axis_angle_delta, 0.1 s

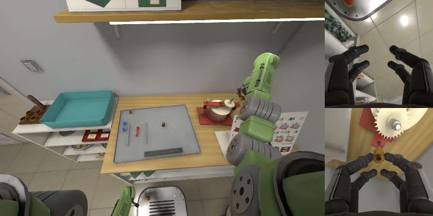R 610 -589 1093, 8 -19 -98, 92 40 0, 18, tips 19 -16 147, 18 17 147, -18 10 144, -18 -12 145. L 130 255 546, -10 24 -97, -83 51 21, 40, tips 18 28 147, 18 -28 147, -18 -28 147, -18 28 147. Base. Camera 109 -7 1620, 64 -4 -77, -7 -100 0

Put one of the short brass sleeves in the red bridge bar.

right position: 0.0 0.0 -0.3; rotation: 0.14 -0.99 -0.01 0.2; gripper: 0.3; thumb: 0.0 0.5 -0.1; index: 0.1 -0.6 -0.2; middle: 0.0 0.0 0.0; ring: 0.0 0.0 0.0
left position: 0.0 0.0 0.0; gripper: 4.0; index: 0.0 0.0 0.0; middle: 0.0 0.0 0.0; ring: 0.0 0.1 0.0
base: 0.0 0.0 0.0
